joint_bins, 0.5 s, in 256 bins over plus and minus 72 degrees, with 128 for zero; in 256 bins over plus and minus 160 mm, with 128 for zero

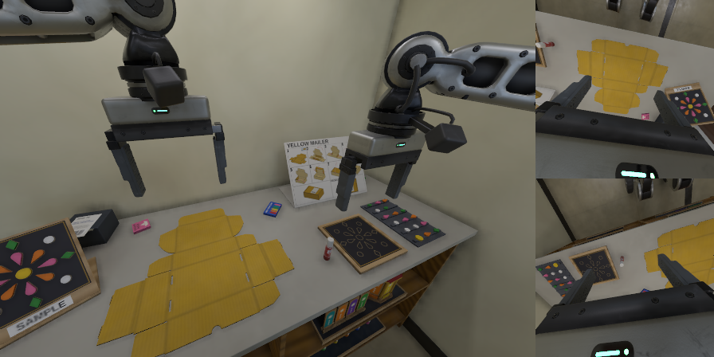R joints 153 67 -127 118 -60 100 -134, 329 -298 1095, 0 0 -100, 0 100 0, 110. L joints 126 14 -95 83 124 -98 70, 404 18 1146, 0 0 -100, 0 100 0, 110. Torso joints 379. Base. Camera 127 -29 1280, 84 -29 -47, -32 -95 0

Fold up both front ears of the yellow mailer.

128 128 128 128 128 128 128 255 128 128 128 128 128 128 128 255 128 128 128 134
